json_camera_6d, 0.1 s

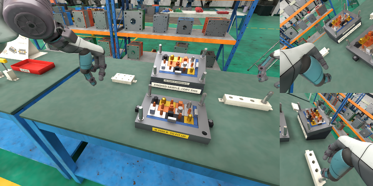R 525 -51 511, 0 79 61, -42 -56 72, 29, tips 21 33 153, 34 82 154, 9 83 155. L -162 -55 483, 0 79 61, -44 55 -71, 6, tips 21 -39 153, 23 -78 155, 9 -54 92. Base. Camera 422, 0 -79 -61
{"right": {"position": [0.525, -0.051, 0.511], "rotation": [-0.908, 0.255, -0.332, -0.418, -0.556, 0.718], "gripper": 0.029, "thumb": [0.021, 0.033, 0.153], "index": [0.034, 0.082, 0.154], "middle": [0.009, 0.083, 0.155]}, "left": {"position": [-0.162, -0.055, 0.483], "rotation": [0.900, 0.267, -0.346, -0.437, 0.548, -0.713], "gripper": 0.006, "thumb": [0.021, -0.039, 0.153], "index": [0.023, -0.078, 0.155], "middle": [0.009, -0.054, 0.092]}, "base": [0.000, 0.000, 0.000]}

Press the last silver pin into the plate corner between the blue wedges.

{"right": {"position": [0.561, -0.040, 0.524], "rotation": [-0.883, 0.287, -0.371, -0.469, -0.536, 0.702], "gripper": 0.029, "thumb": [0.021, 0.033, 0.153], "index": [0.034, 0.082, 0.154], "middle": [0.009, 0.083, 0.155]}, "left": {"position": [-0.162, -0.055, 0.483], "rotation": [0.900, 0.267, -0.346, -0.437, 0.547, -0.714], "gripper": 0.006, "thumb": [0.021, -0.038, 0.153], "index": [0.023, -0.077, 0.155], "middle": [0.008, -0.054, 0.093]}, "base": [0.000, 0.000, 0.000]}
